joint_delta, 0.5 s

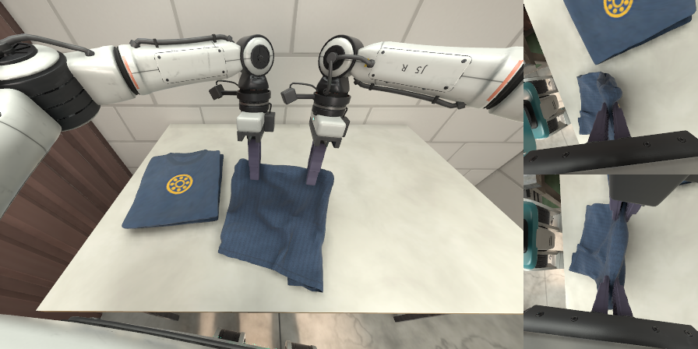R joints 105 18 -100 76 -65 94 -33, 473 -71 173, -19 2 -98, 98 0 -19, 9. L joints 102 19 -96 77 111 -95 -32, 473 74 171, -19 -2 -98, 98 -1 -19, 10. Torso joints 333. Base. Head 8 46. Camera 150 11 504, 69 10 -72, 14 -99 0

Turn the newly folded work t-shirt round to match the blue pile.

R441461478398448455429496 L440459484392442543429496 E500500
